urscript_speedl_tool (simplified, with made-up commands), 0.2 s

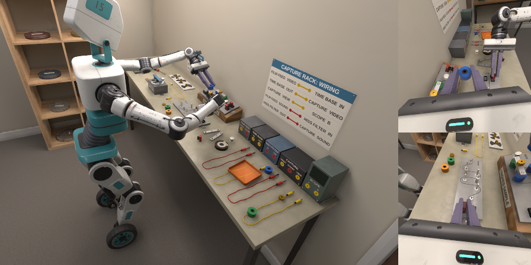R 45 744 1254, -34 71 62, 88 1 48, 11. L 114 600 1386, 56 56 -61, -73 0 -68, 36. Base. Camera 818, 4 57 82, 100 -7 0

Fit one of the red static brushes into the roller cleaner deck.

right: speedl(in_tool([-0.017, 0.001, 0.016, 0.06, 0.03, -0.01]), a=5)
right: rq_move(255)
left: speedl(in_tool([0.000, 0.000, 0.000, 0.00, 0.00, 0.00]), a=5)
left: rq_move(254)
set_base([0.000, 0.000, 0.00])
